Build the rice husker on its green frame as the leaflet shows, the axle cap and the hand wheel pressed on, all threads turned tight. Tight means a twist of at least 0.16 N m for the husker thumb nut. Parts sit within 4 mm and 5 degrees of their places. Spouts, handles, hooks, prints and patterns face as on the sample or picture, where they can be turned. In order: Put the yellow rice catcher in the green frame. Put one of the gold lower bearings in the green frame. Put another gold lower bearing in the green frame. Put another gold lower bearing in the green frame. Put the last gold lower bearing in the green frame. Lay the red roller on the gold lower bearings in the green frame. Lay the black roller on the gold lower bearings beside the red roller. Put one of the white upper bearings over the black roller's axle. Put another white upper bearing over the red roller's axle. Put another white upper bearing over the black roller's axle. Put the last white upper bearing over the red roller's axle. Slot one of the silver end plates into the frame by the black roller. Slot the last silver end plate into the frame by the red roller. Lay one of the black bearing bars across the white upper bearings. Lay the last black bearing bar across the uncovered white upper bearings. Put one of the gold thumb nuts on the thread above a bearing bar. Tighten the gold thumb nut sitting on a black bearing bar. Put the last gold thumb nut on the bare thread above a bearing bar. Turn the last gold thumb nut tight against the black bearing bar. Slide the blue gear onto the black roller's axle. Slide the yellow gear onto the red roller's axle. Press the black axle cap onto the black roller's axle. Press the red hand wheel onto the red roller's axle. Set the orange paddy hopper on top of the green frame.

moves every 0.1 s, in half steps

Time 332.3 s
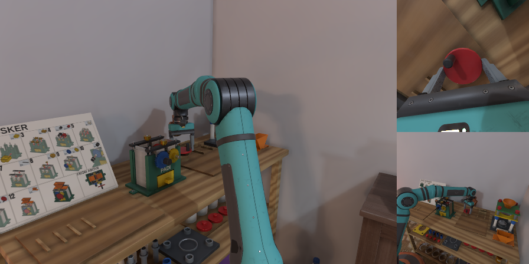C515 R483602553505599489407500463084

R506438485520506497500
R508440479532508495500
R510444474540512496500
R511444470544512497500
R514444465545512498500
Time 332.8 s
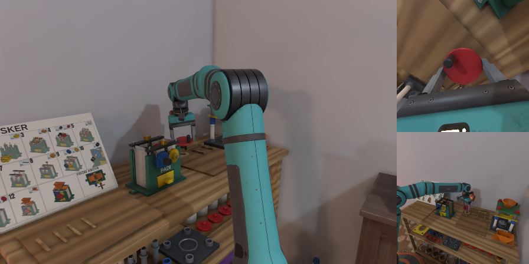C515 R484589549507599512405510471084

R514444462544510499500
R516446459545508502500
R518446455545508503500
R519448451546506506500
R517450446545504507500
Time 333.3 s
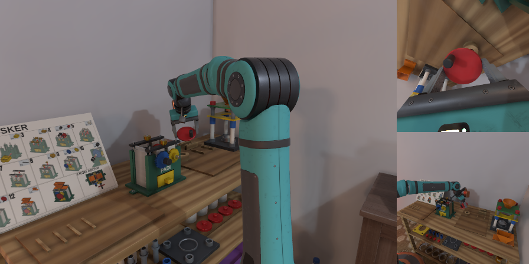C515 R488578540508590544403517483084

R518452442545502510500
R520456436544502513500
R522460433544500515500
R522464426542498516500
R523470424540496517500
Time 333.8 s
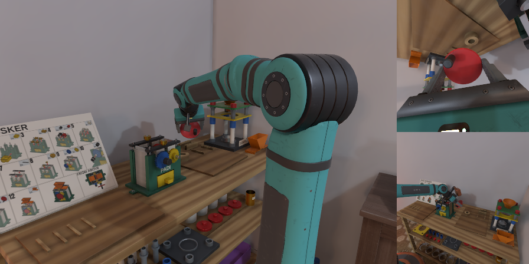C515 R492569527501570571401512489084

R523476420540494519500
R524484416540492521500
R522492414538488523500
R521500412535486525500
R519506412533484525500
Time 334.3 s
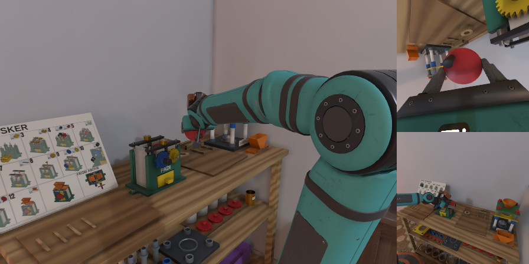C515 R497566509486545588401500484084

R512514413530480527500
R510520416527478528500
R505528423522474530500
R499534427517470529500
R491540436509466530500
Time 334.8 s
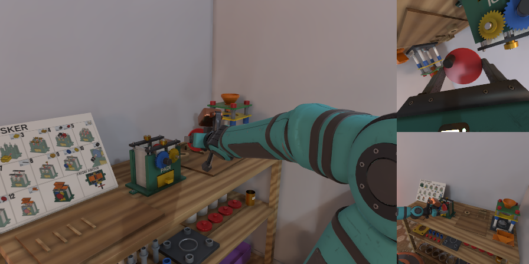C515 R499571491463521590408484465084

R487540444504466529500
R483540455496464529500
R481536463493464528500
R479534473488464525500
R477530480485464522500
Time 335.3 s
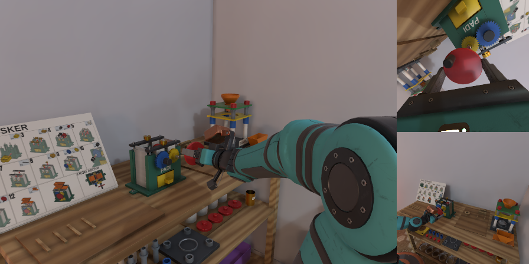C515 R495580480437511576425465443084

R478526486483466519500
R478518492483468517500
R477512503488478513500
R476506512493486507500
R481504512
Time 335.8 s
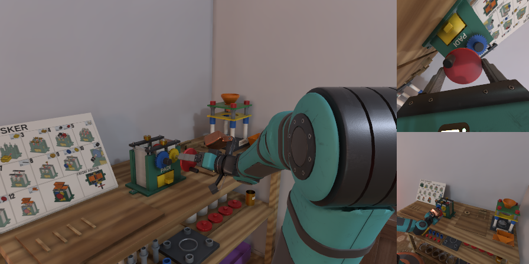C515 R490585479421511560443450435084

hold
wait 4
R503496500
hold
hold
R503498500
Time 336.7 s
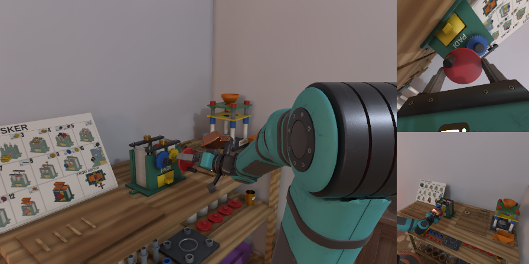C515 R489585480421511560444450434084

hold
hold
hold
R497498503
R492498506
R491498508
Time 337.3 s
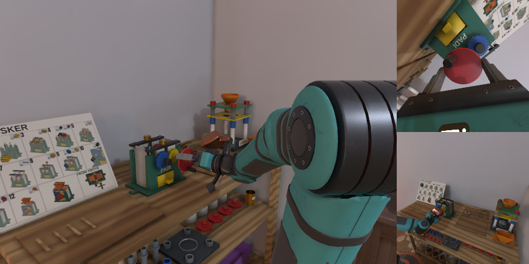C515 R488585481421511560444450434084

R492498507
R494498505
R494498505
hold
R498498501
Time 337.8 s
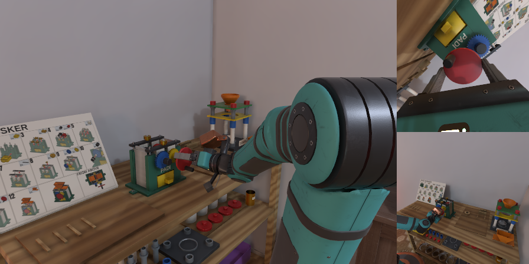C515 R486585482420511560444450434084

hold
hold
R495496504
R488496510
R485498513
R485498513
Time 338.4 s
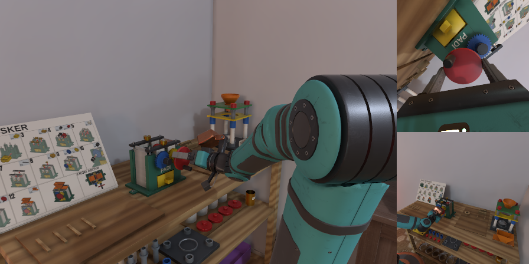C515 R485585484421511560444450434084

R485498510
R483498514
R483498514
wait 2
R492498507
R502498499
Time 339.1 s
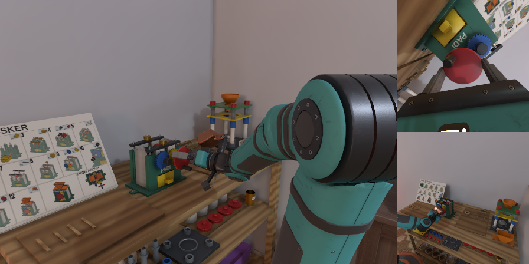C515 R484585484421511560444450434084

R506498495
R509498492
hold
hold
hold
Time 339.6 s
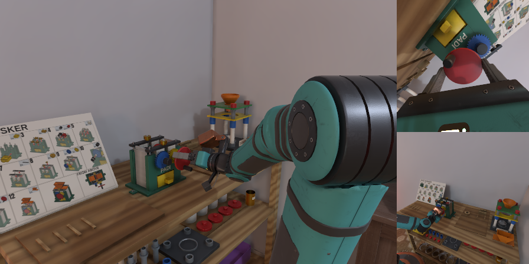C515 R485585484421511560444450434084

hold
R500498500
R497498503
hold
hold
hold
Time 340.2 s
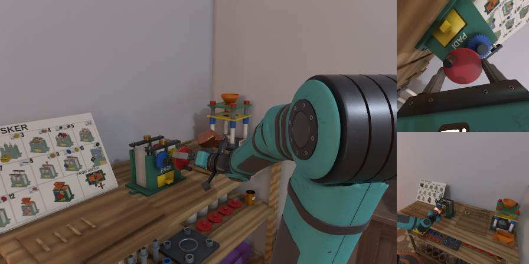C515 R485585484420511560444450434084

hold
R502498499500500500510
hold
hold
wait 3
R517496486
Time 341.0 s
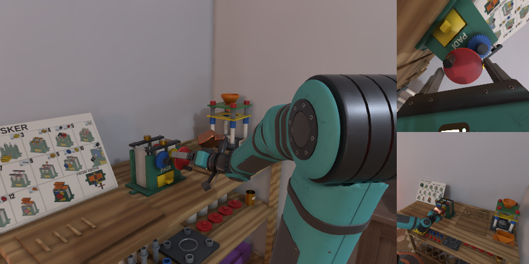C515 R485585484420511560444450434094

R533494474
R553490463
R564492467500504500500
R570496499500514497500
R571502534499524496482
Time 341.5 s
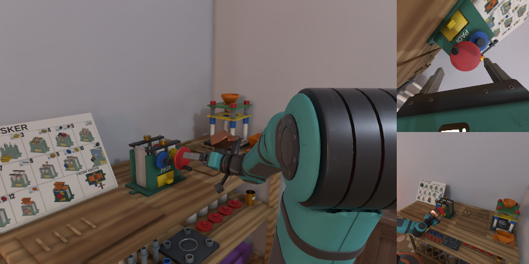C515 R497584479423511563441450437093

R574506571499534493500
R575506589499540490500
R576504594498544487500
R576502594496546486500
R573504591495544487500
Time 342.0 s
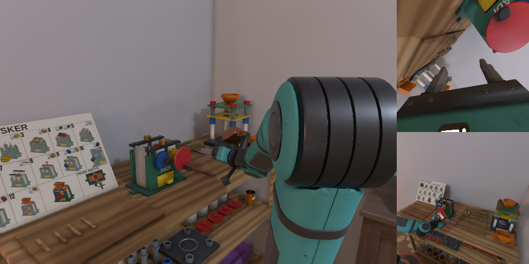C515 R513585499446518583421455459076

R571502589492544486500
R568502586490542484500
R566500584489540485500
R563500580488538486500
R562500578485538486500
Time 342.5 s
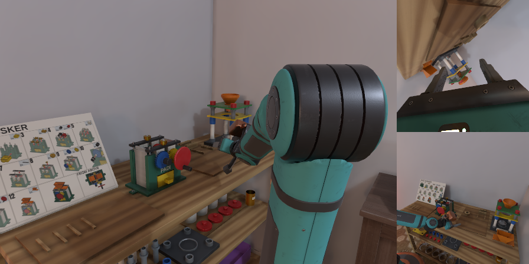C515 R528586518475529592408462487076

R560498575482536487500
R559498572479536488500
R557498570480534489500
R554498569480532489500
R552498568477530490500
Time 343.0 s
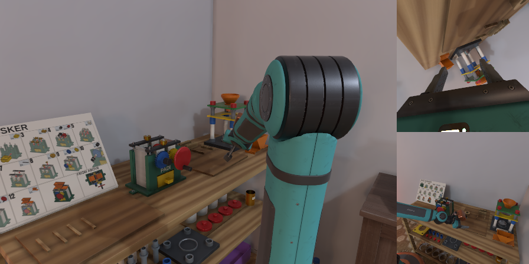C515 R540587534502544590406471517076

R554496565475530492500
R554496565472528493500
R554496564470528496500
R550498566469526495500
R550498565467526497500
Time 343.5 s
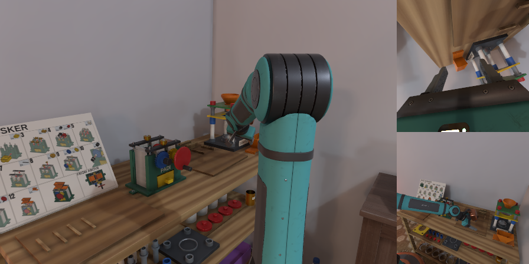C515 R551587549522563575411482541076

R550500565467526499500
R550498565466524503500
R548500567464522506500
R546498568462520507500
R547500570461518509500
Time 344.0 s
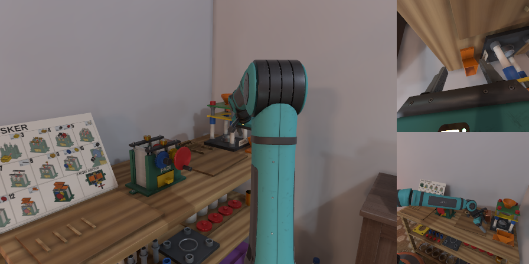C515 R562587564530581550420493560076

R546500571461516514500
R545500571461514518500
R544500573461510522500
R544500573463508524500
R543502576464504526500
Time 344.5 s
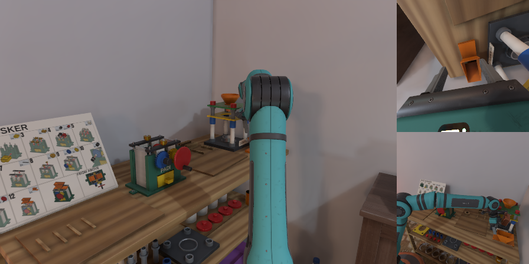C515 R572588581520596520426501567076

R543502577466500528500
R541504577469496528500
R535504565476494524500
R526502550485496519500
R514498525492498512500
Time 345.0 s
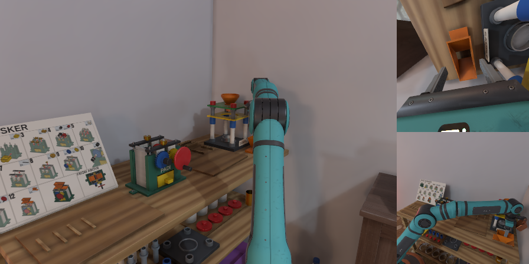C515 R580590596501600501424500565076

R505496509497498505500
hold
hold
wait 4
R499496496
hold
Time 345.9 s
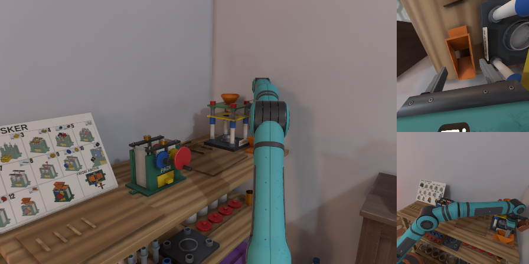C515 R580590597500600500424500565076

hold
hold
R497514497
R497530497
R497544497
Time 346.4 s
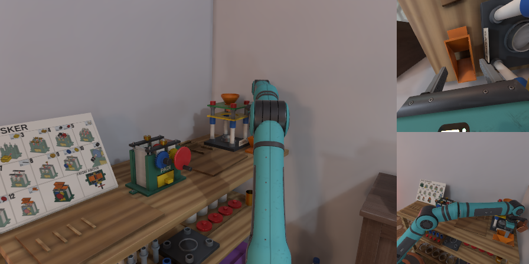C515 R580593597500600500424500565076

R500544497
R500542497
R500536497
R499522498
hold
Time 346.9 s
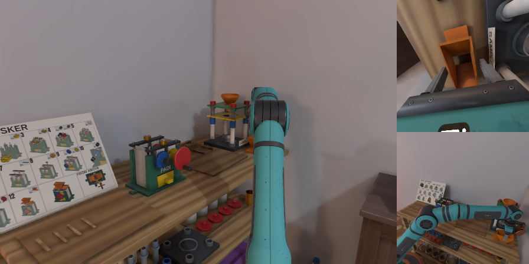C515 R580602597500600500424500565076

hold
R500496497500502500460
R500496497500502500460
R500496497500500500460
R500496497500500500460
R500496497500500500490
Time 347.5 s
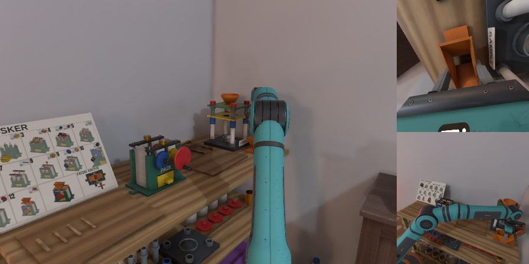C515 R580602597500600500424500565055

R500496497500500500490
R500496497500500500490
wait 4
R499478496
R495458488
R484432469
R469418445
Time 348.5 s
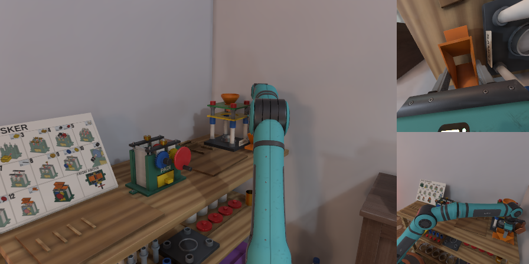C515 R578595594500600500424500565055

R450412427
R438414416
R427420412
R422426412
R413432411
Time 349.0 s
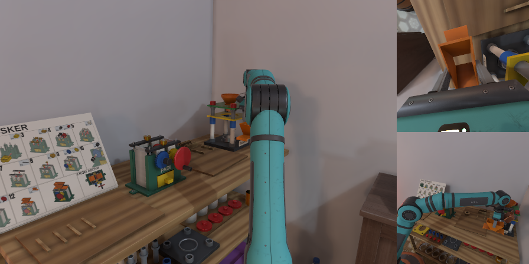C515 R563577576500600500424500565055

R412438413
R407442414
R404446413
R402448413
R400452414
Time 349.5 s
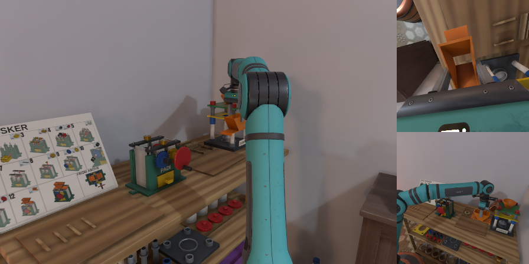C515 R542566557500600500424500565055

R400454415
R397458417
R397460417
R394462417
R394466417
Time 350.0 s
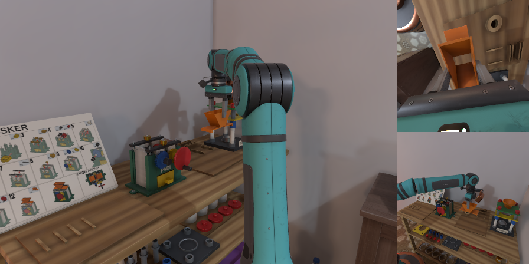C515 R519558539500600500424500565055

R393468418
R393470418
R391472417
R391474417
R390476418
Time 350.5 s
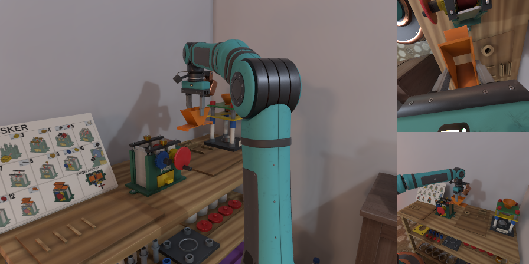C515 R495552521500600500424500565055

R388480419
R388484419
R389488416
R390490418
R398496421
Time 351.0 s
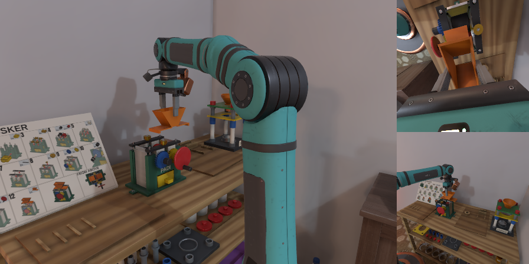C515 R471549504500600500424500565055

R412506431
R438520453
R465528472
R488522489
hold
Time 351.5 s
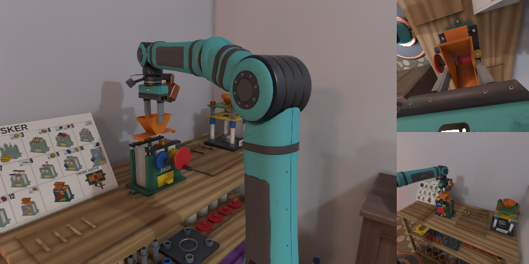C515 R460554495500600500424500565055

hold
R500498497
hold
R500500497
R502510499
R502524499
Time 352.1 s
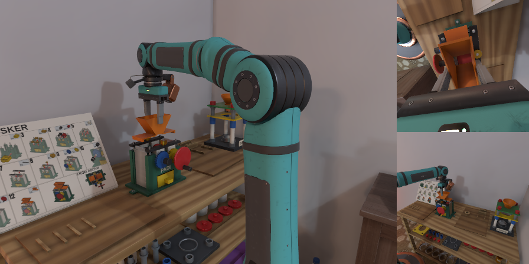C515 R460555495500600500424500565055

R502536499
R500540497
R499532498
R500522497
hold
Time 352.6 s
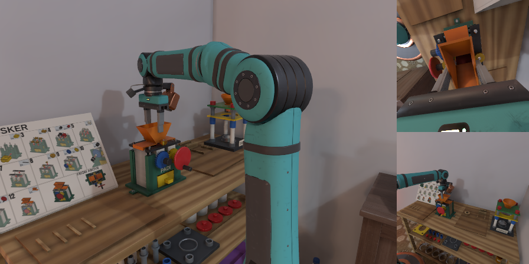C515 R460563496500600500424500565055

R502502499
hold
hold
R500500497500500500510
R500500497502500499509
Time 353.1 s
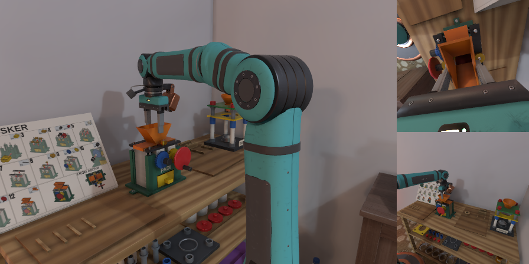C515 R460563496500600500424500565064

hold
hold
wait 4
R503498497
hold
hold
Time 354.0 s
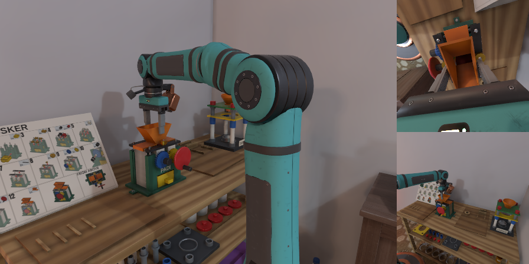C515 R460564496500600501424500565064

hold
R502480499
R500460497500500500526
R505434493
R508416485
R516408473
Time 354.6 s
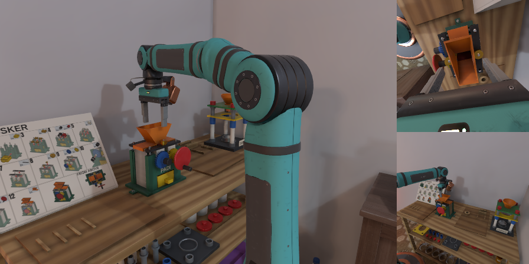C515 R461554495500600500424500565090

R522404465
R527408458
R527412458
R524426464
R516444473
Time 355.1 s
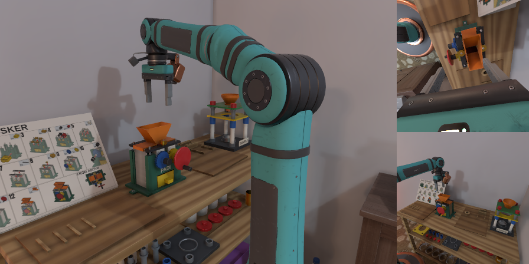C515 R466535487500600501424500565090

R508470485
R503486492
hold
hold
hold
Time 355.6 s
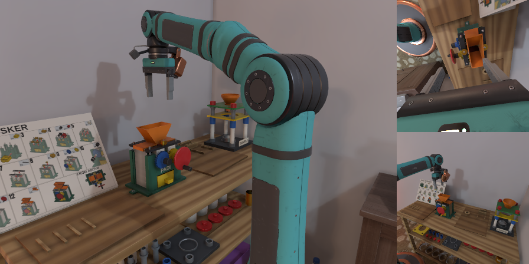C515 R467531485500600500424500565090

hold
hold
hold
hold
hold
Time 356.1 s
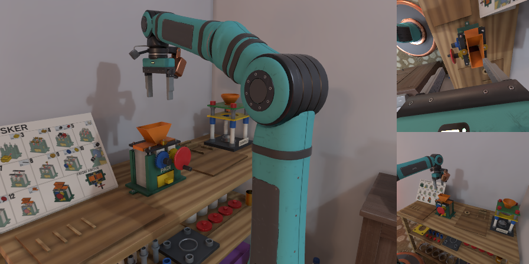C515 R467531485500600500424500565090

done
